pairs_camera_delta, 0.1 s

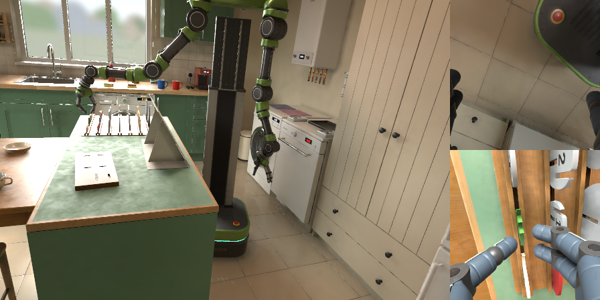R -821 -234 1707, 4 92 39, 95 -16 28, 16, tips 0 -17 145, 12 16 147, -12 16 147. L 246 181 1904, -3 96 27, -62 -23 75, 126, tips 0 75 145, 12 -74 147, -12 -74 147. Base. Camera 1427, 9 -93 -34

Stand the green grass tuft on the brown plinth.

R: position x=+0 y=+9 z=+1 grip=-1 thumb thumb_x=+0 thumb_y=+0 thumb_z=+0 index index_x=+0 index_y=+0 index_z=-1 middle middle_x=+0 middle_y=+0 middle_z=-1 | L: position x=+0 y=+0 z=+0 | base forward=+0 left=+0 turn_left=+0.0
